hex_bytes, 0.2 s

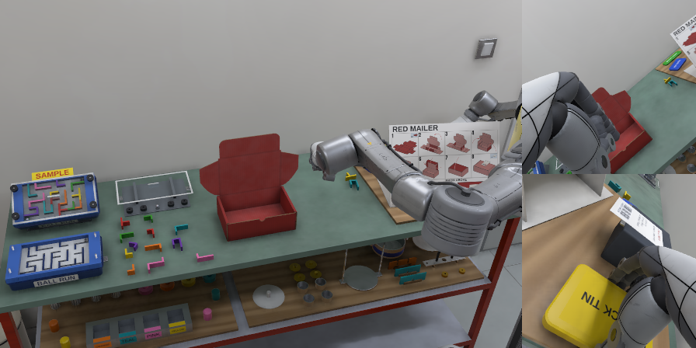R 828 1245 1990, 0 100 0, -97 0 -23, 85, tips 10 -4 134, 25 96 135, 6 97 135, -11 97 131. L 179 840 1201, -2 97 26, 8 26 -96, 0, tips 22 -47 87, 19 -52 134, 7 -47 80, -11 -43 71. Base. Camera 1274, 1 57 82, 100 -1 0

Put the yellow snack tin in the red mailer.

8008007AD8008008005357F4803802800800800800800800800800800800800800800800800FFF800800800800800800800800800800800800800800800
